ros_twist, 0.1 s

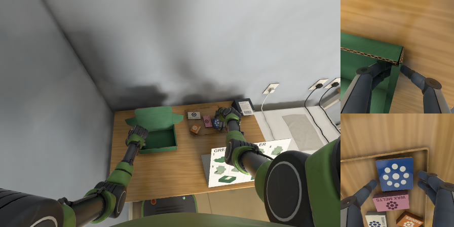R 578 -395 28, 0 3 -100, -100 1 0, 87, tips 0 -53 146, 12 51 147, -12 52 147. L 457 157 31, 8 -14 -99, -12 98 -15, 12, tips 0 15 143, 12 -14 146, -12 -16 146. Base. Camera 101 -8 1023, 51 -5 -86, -10 -99 0

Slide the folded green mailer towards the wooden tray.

right_twist: {linear: {x: -0.002, y: -0.004, z: -0.003}, angular: {x: 0.00, y: 0.00, z: 0.00}}
right_gripper: {position: 0.079}
right_thumb: {thumb_x: 0.000, thumb_y: 0.018, thumb_z: 0.000}
right_index: {index_x: 0.000, index_y: -0.013, index_z: 0.000}
right_middle: {middle_x: 0.000, middle_y: -0.017, middle_z: 0.000}
left_twist: {linear: {x: 0.000, y: 0.000, z: 0.000}, angular: {x: 0.00, y: 0.00, z: 0.00}}
left_gripper: {position: 0.032}
left_thumb: {thumb_x: 0.000, thumb_y: 0.021, thumb_z: 0.001}
left_index: {index_x: 0.000, index_y: -0.016, index_z: 0.000}
left_middle: {middle_x: 0.000, middle_y: -0.015, middle_z: 0.000}
cmd_vel: {linear: {x: 0.000, y: 0.000}, angular: {z: 0.00}}
